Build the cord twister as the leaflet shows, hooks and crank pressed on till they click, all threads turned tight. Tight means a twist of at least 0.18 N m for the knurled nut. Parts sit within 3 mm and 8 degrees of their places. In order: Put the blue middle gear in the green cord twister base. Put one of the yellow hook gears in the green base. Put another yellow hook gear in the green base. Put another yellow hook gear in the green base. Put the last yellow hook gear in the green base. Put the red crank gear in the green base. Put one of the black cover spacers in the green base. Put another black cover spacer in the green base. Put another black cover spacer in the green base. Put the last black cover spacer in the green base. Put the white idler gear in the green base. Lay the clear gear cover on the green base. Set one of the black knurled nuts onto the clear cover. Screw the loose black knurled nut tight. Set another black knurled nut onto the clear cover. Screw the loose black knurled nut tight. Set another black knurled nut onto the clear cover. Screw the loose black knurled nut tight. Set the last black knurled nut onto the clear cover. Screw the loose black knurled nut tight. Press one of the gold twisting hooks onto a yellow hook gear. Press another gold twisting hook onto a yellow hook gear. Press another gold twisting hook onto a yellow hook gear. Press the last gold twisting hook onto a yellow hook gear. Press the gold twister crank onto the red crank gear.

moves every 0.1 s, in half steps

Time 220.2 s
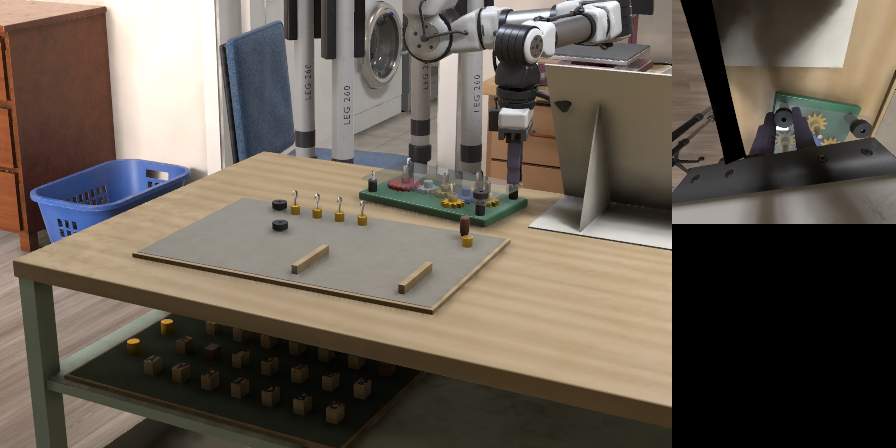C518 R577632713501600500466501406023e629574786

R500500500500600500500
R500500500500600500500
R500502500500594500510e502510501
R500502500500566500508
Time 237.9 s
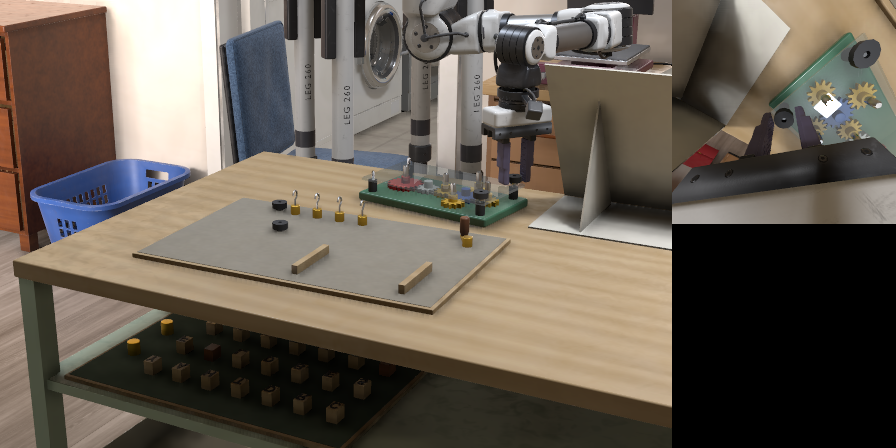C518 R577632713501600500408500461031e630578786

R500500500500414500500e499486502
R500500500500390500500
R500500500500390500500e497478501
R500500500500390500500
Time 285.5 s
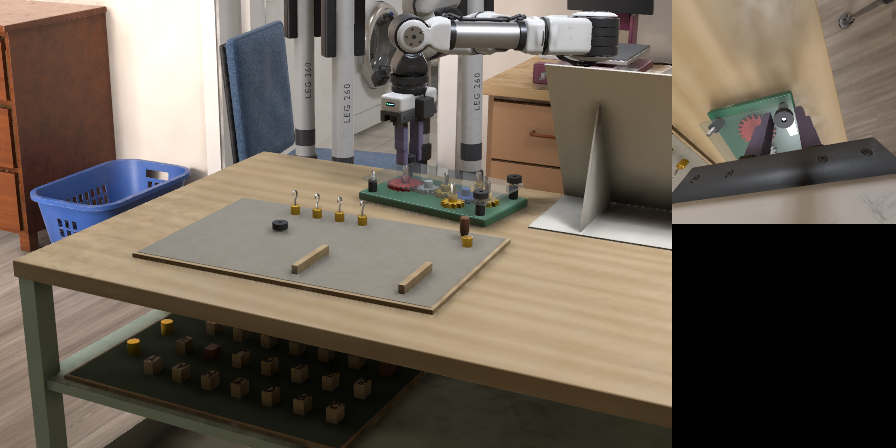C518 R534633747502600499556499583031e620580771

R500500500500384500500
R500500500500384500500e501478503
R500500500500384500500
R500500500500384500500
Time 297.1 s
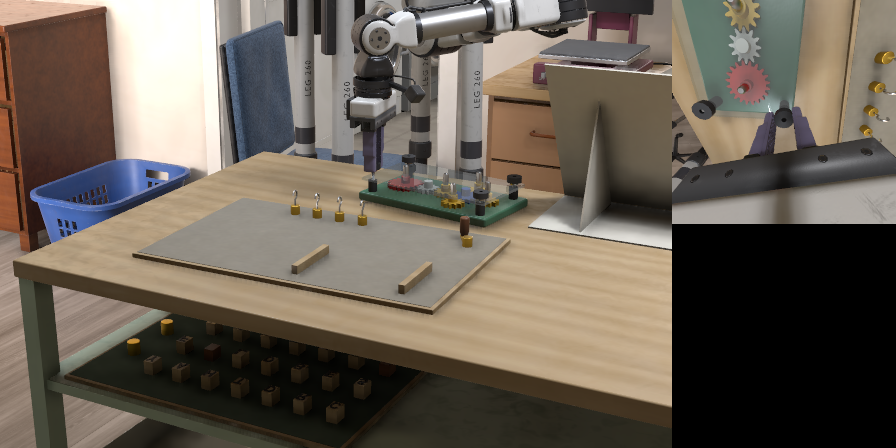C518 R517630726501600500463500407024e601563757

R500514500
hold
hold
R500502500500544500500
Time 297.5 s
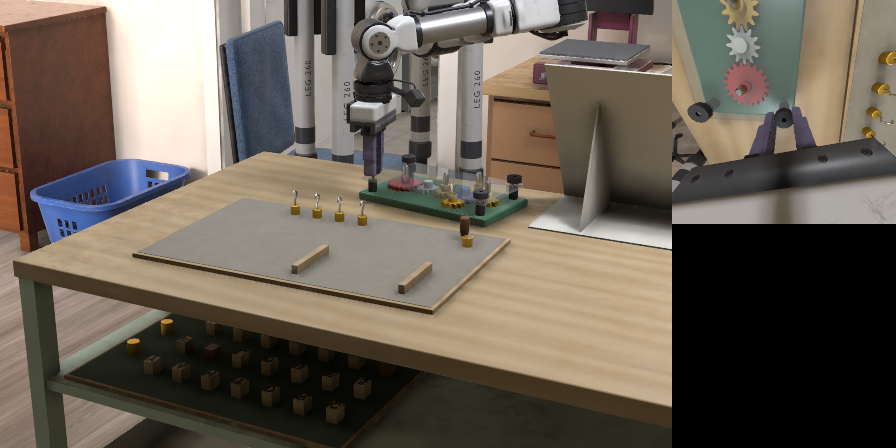C518 R517632726501600500463500407023e601564757

R500502500502588501500e504520497
R500502500502614501500
R500502500500616500500e502522496
R502502501500618500500
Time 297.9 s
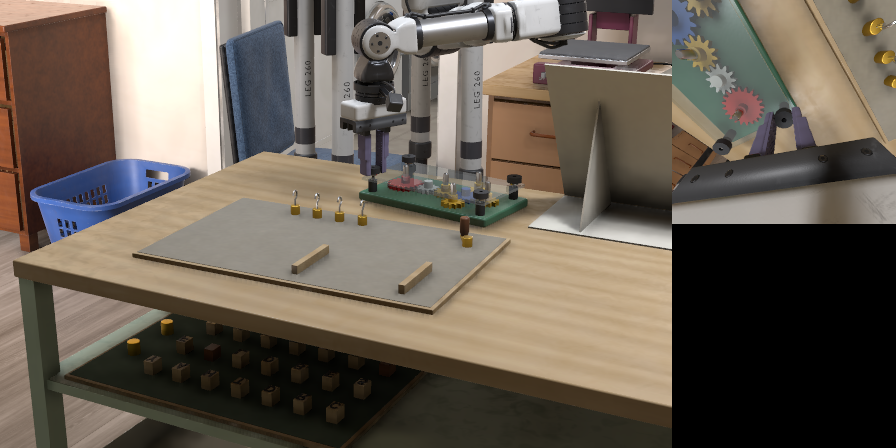C518 R517632725500600500413500450023e601568756

R502502501501618498500e502520496
R502502501501618498500
R502502501501618498500e500520496
R502502501501616498500e499514497
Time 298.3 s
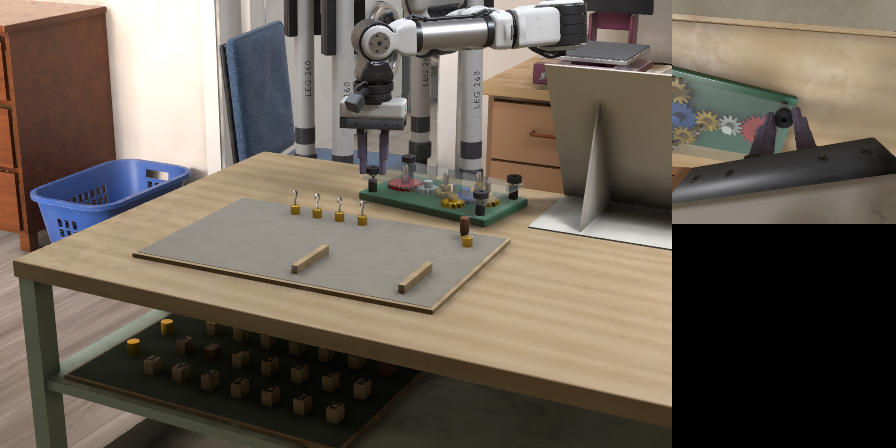C518 R517632725501600500404501529023e602572756

R502502501501616498500
R502502501501616498500e497514496
R502502501501616498500
R503502499501616498500e499512497
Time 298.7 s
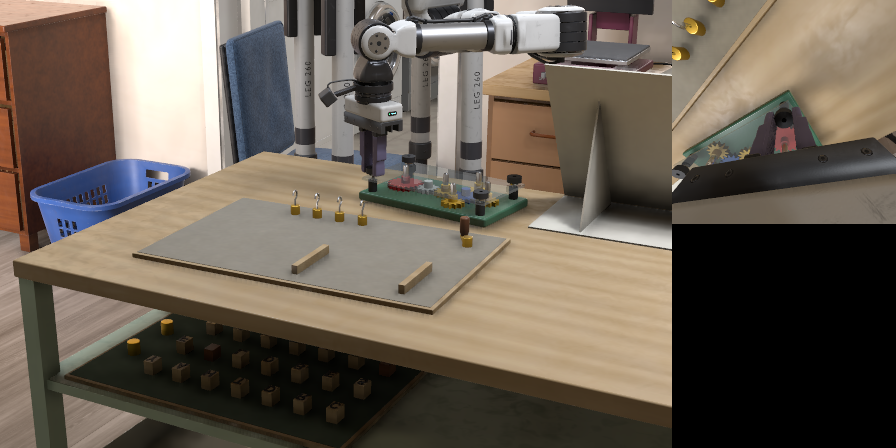C518 R517632725501600500454500589023e602575755

R503502499501616498500
R503502499501616498500e501512498
R503502499500616500500
R503502499500618500500e498508499
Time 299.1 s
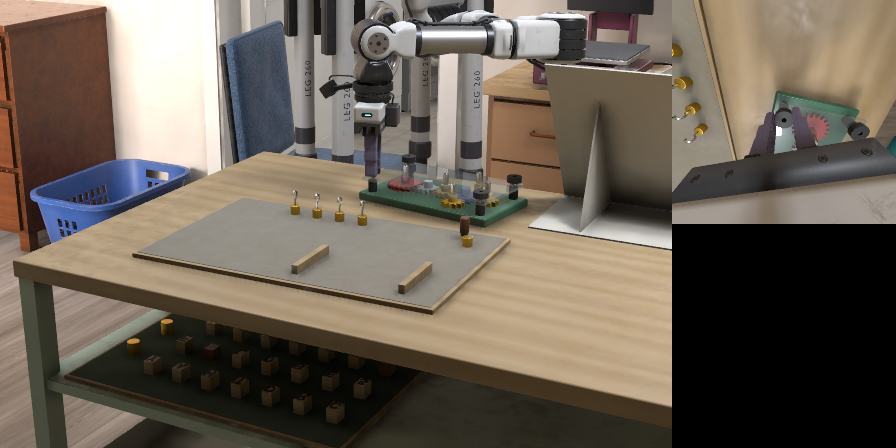C518 R517632725501600500531499595023e601578755

R503502499498618499500
R503502499498616499500
R503502499500616500500e500508500
R501502498500616500500
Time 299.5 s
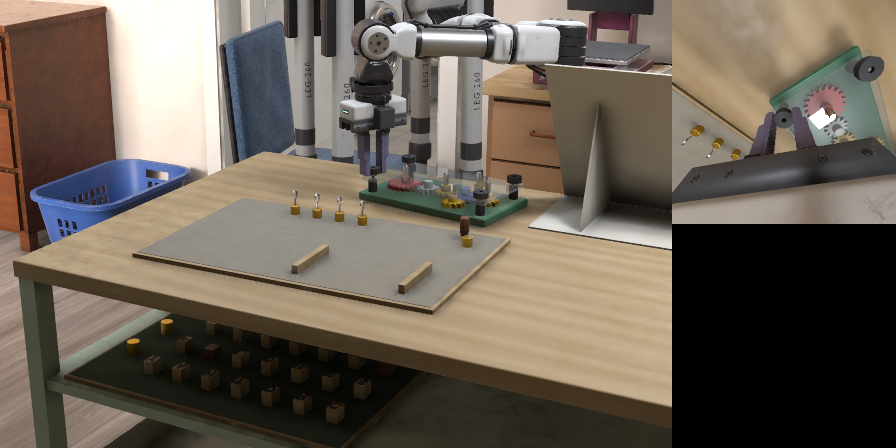C518 R517632726501600500590499543023e602581755

R501502498500616500500
R501502498500616500500e501512498
R501502498500616500500
R501502498500616500500
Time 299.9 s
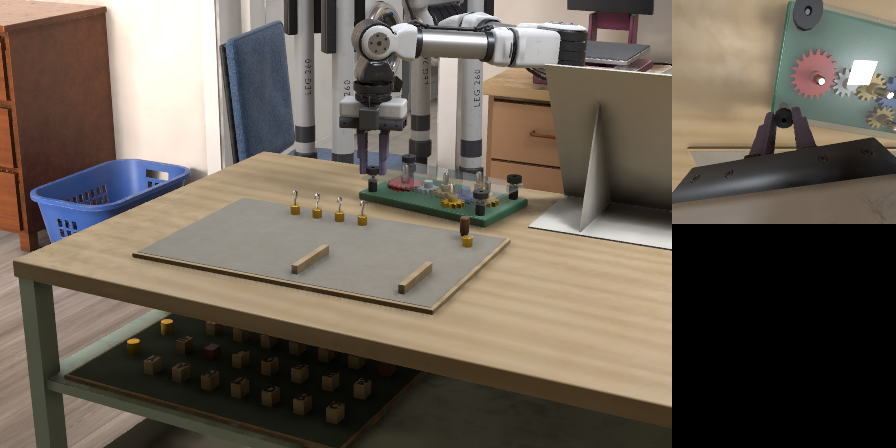C518 R517632726501600500594499466023e602583754

R501502498500610500510e497508501
R501502498500576500508
R500502500500538500500
R500502500500512500500
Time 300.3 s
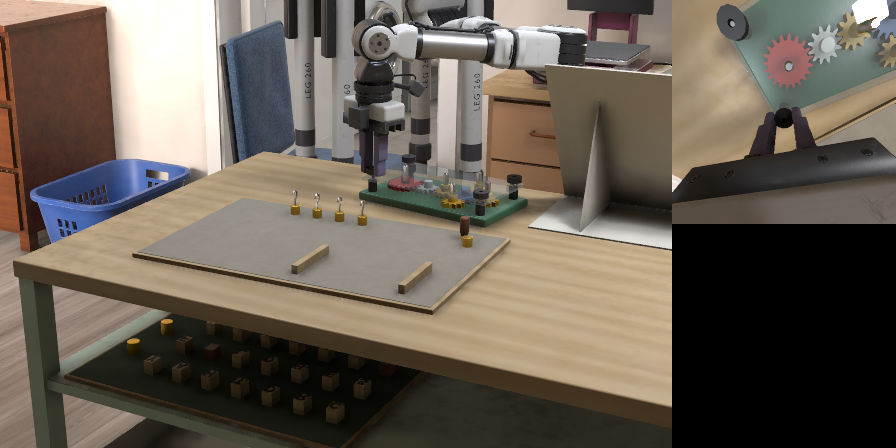C518 R517632725500600500562500422029e601584754

hold
hold
hold
hold
R501500498500454500500
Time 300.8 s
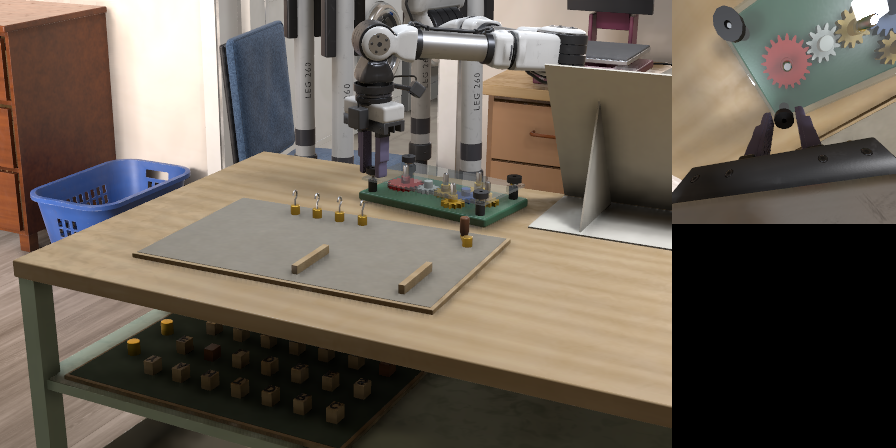C518 R517632725500600500562500422031e602584754

R501500498500408500500e502492501
R500500500500382500500
R500498500500380500500e499484502
R500500500500378500500
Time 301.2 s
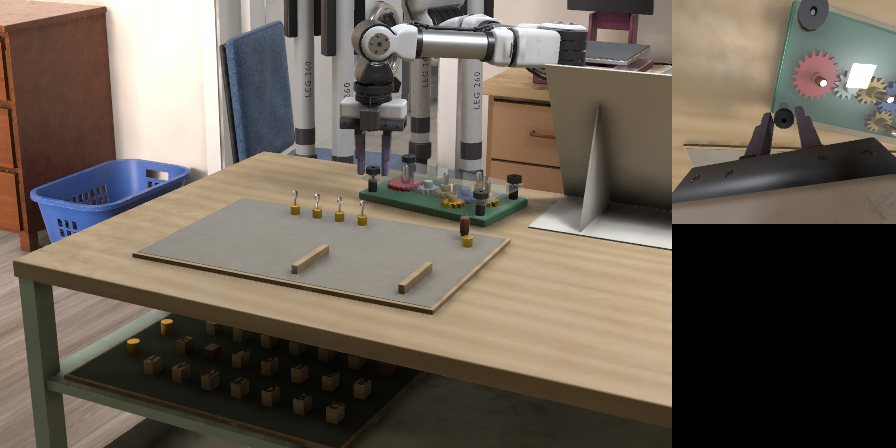C518 R517632725501600500599499490031e602582755

R501500498500378500500e497482501
R500498500500380500500
R502500501500380500500
R500500500500380500500e500490500
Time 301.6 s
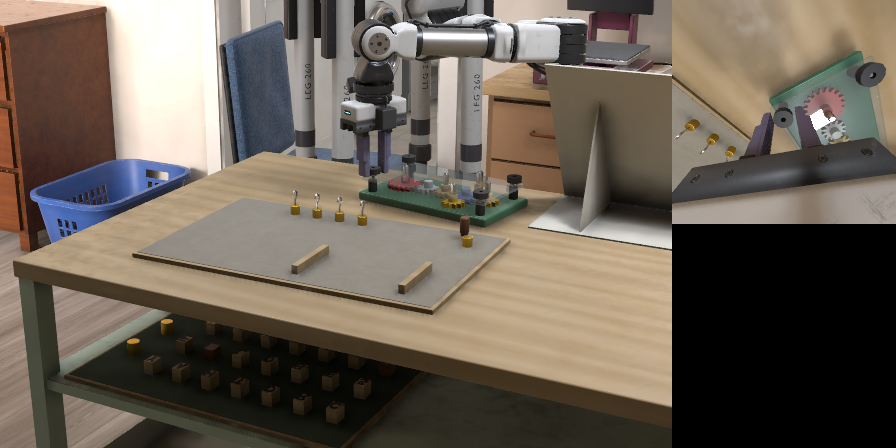C518 R517632725501600500575499567031e602580755

R500500500500378500500
R499500502500378500500e497478501
R502502501500380500500
R502500501500380500500e501482503
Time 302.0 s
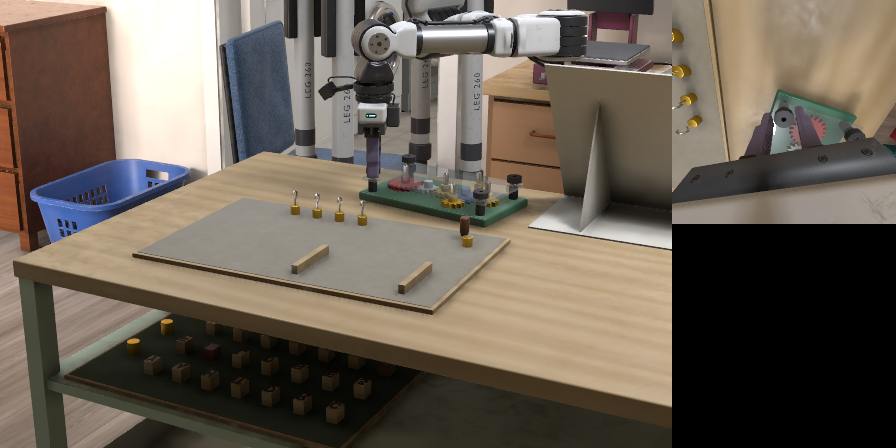C518 R517632725501600500501500600031e602577755

R500500500500380500500
R500498500500378500500e496476503
R500500500500378500500
R500498500500380500500
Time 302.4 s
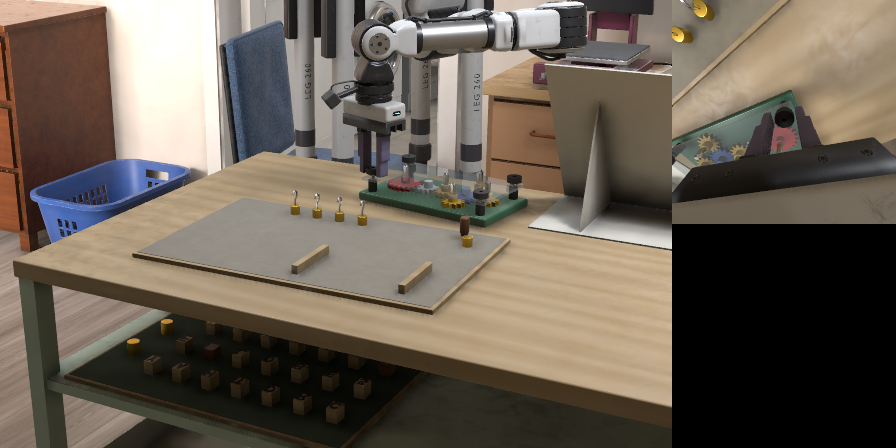C518 R517632726501600500427501568031e602573756

R500498500500380500500e497482501
R498500499500380500500e496474503
R498500499500378500500
R499500502500380500500e498480504
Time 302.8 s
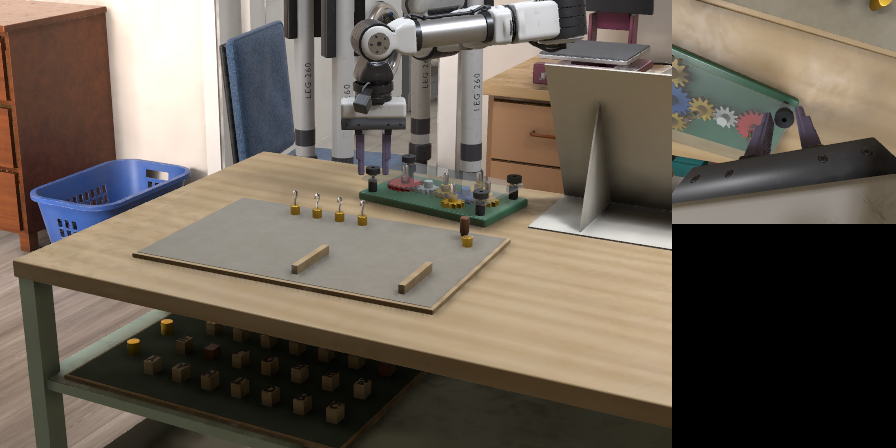C518 R517632725501600501400501502031e601569756

R500500500499380502500e499474506
R500500500499380502500
R500500500500378500500e497474505
R500500500500378500500
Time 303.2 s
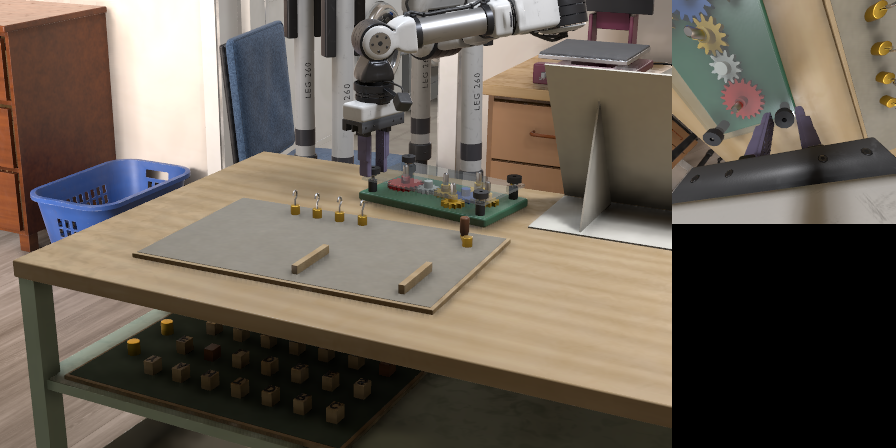C518 R517632726501600500439501421031e601564757

R498500499500386500469e493470506
R500500500499422502500
R500498500500464500500
R500500500500504500500
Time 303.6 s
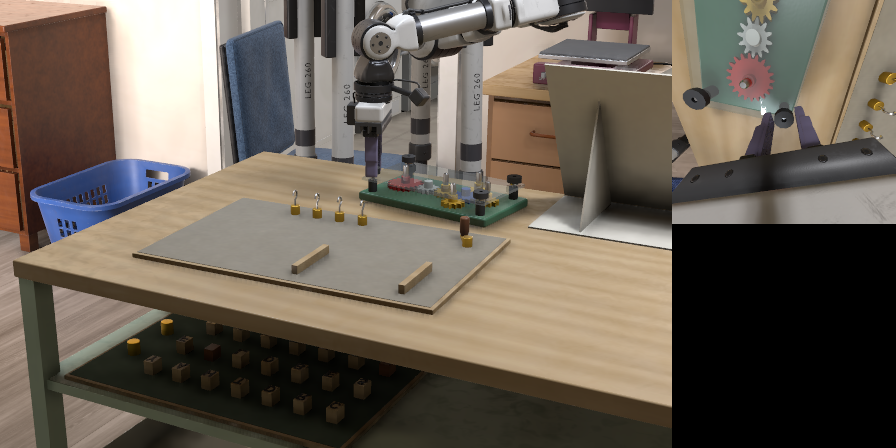C518 R517632726501600500480500402024e600560758

R500500500500534500500
R500500500500570500500e504520495
R500500500500598500500e504522495
R500502500500614500500
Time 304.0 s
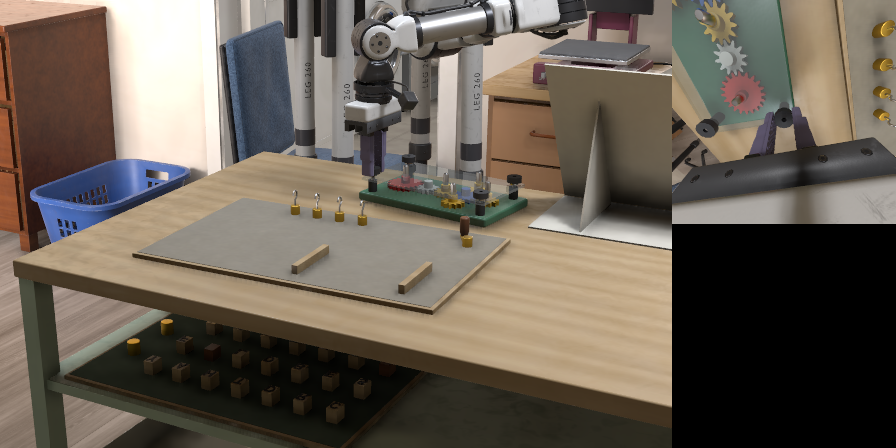C518 R517632726500600500435500424023e600563757

R500502500500618500500e504526495
R500502500500618500500
R502502501500618500500e502522496
R502502501501618498500
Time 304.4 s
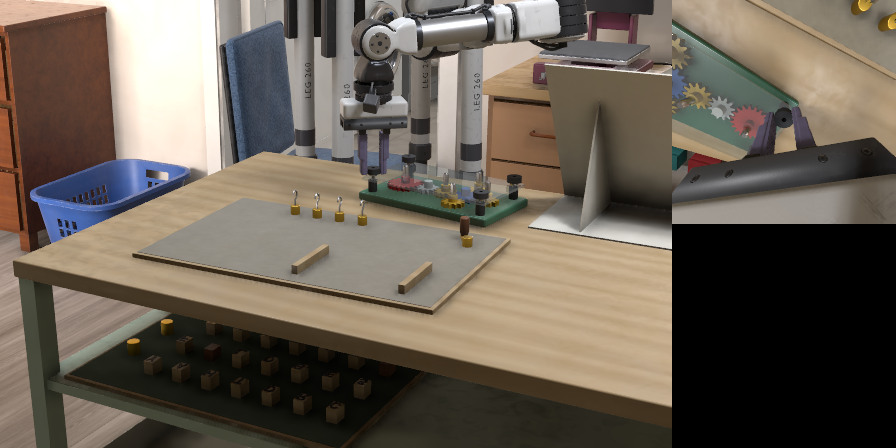C518 R517632725501600500400501496023e601568756

R502502501501620498500e500518496
R502502501501620498500
R502502501501618498500
R502502501501618498500e504522497
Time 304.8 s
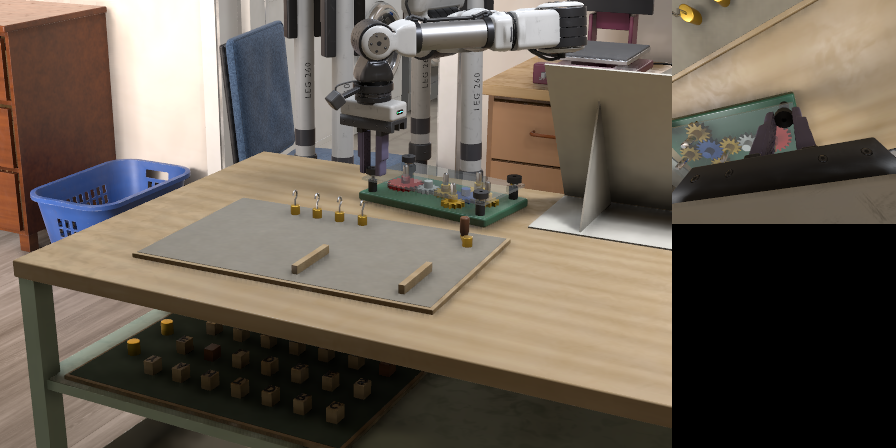C518 R517632725501600500428500570023e601573756

R503502499501618498500
R503502499501618498500e501512498
R503502499501618498500
R503502499501618498500e503514499
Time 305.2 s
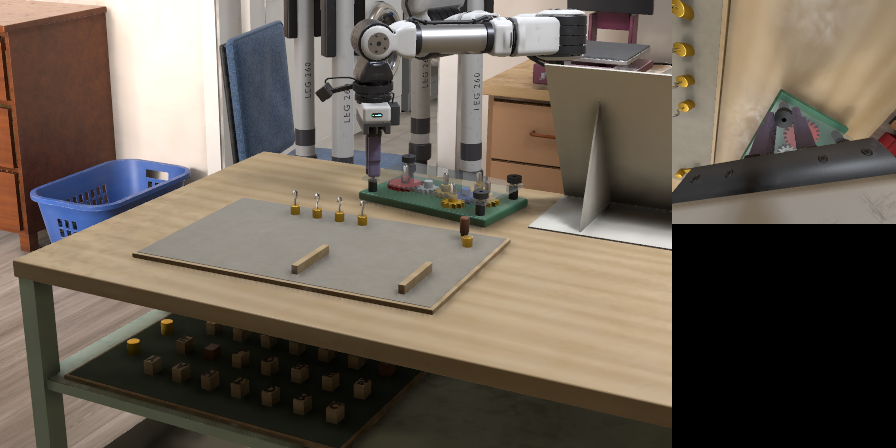C518 R517632725501600500502500600023e601576755

R503502499500618500500
R503502499500618500500e500508500
R503502499501618498500
R503502499500618500500
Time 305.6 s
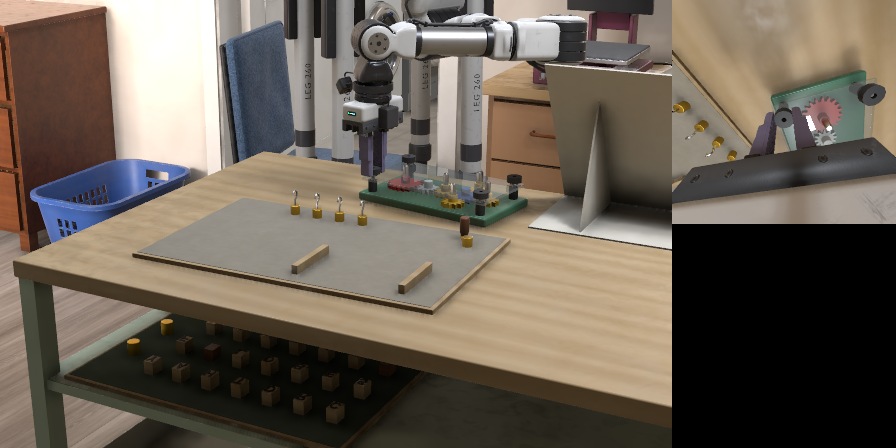C518 R517632725501600500574499568023e601579755

R501502498500618500500e503516499
R501502498500618500500
R501502498500618500500e500504500
R501502498500618500500
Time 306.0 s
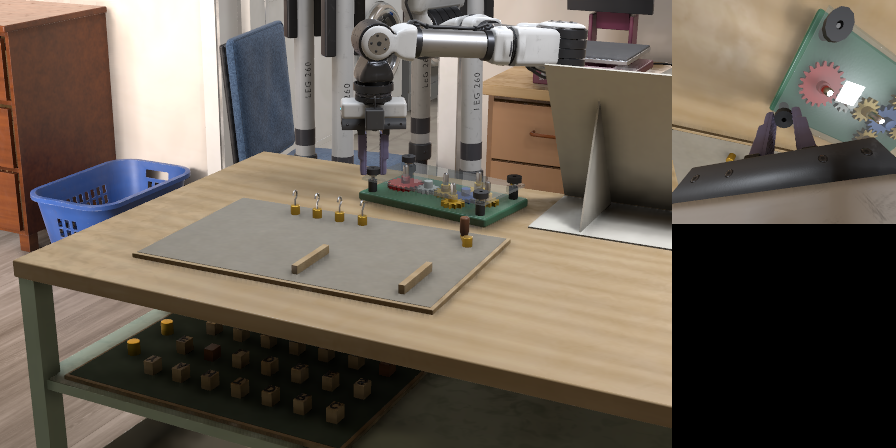C518 R517632725501600500600499493023e601582755

R501502498500618500500
R501502498500618500500e501512498
R500504500500612500510
R500504500500578500508
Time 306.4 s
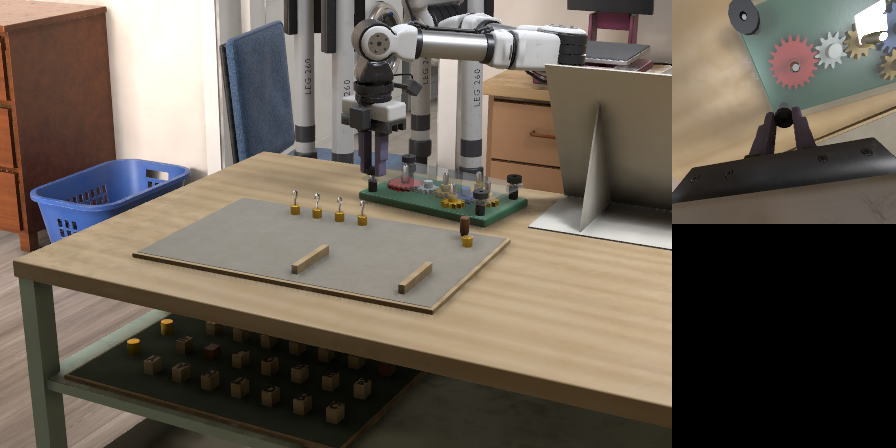C518 R517632725501600500566499425023e601584754

R500502500500540500500
hold
R500500500
hold
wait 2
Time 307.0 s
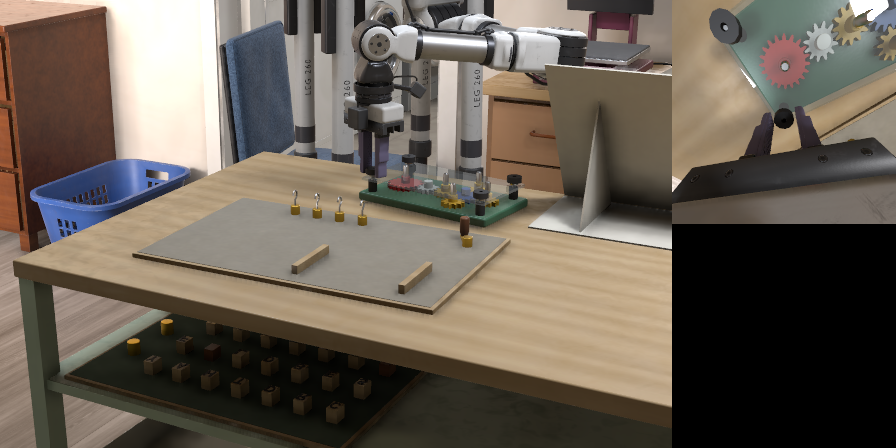C518 R517632725501600500559500419031e601585754

hold
R500500500500454500500
R500500500500408500500e501496498
R500500500500380500500
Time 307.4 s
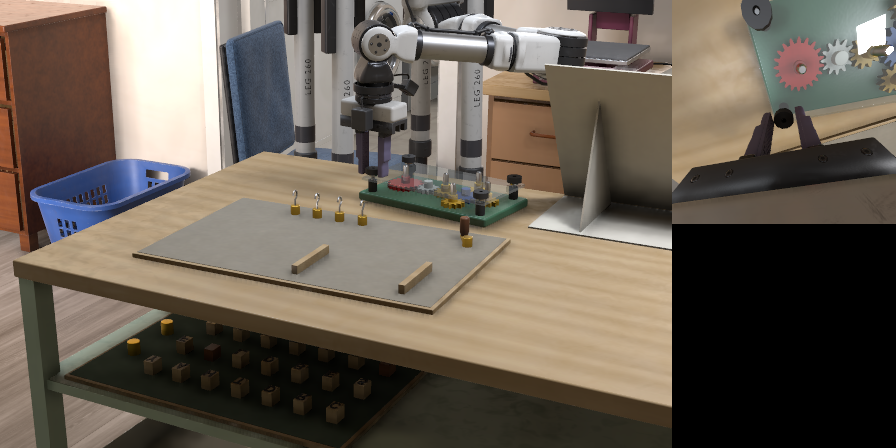C518 R517632725501600500579500439031e601585754

R501500498500378500500
R500500500500378500500
R500500500498380499500
R500500500498380499500
